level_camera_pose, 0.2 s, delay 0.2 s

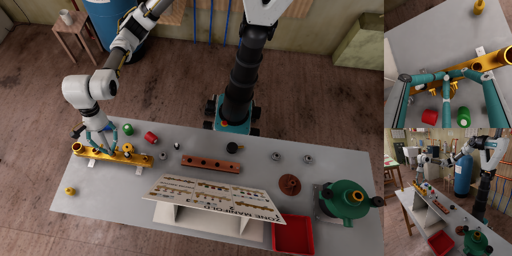R -322 848 329, 4 95 -30, -48 28 83, 6, tips 0 -11 198, 10 0 196, -7 0 195. Base. Camera 947, -1 89 45, 100 2 0
R419712332504595470452528583006t500500500i500500500m500500500 B500500500

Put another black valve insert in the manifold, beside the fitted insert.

R419711332506596472452527583009t500499500i501501500m498501501
